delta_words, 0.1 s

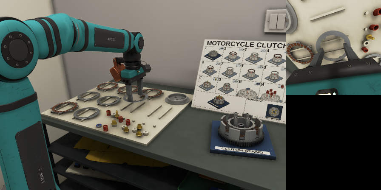R -56 388 976, 0 100 0, -56 0 -83, 64. Camera 1312, -2 37 93, 100 6 0

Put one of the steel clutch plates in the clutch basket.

R right 46 up 29 near 37 tipaway 0 open 3
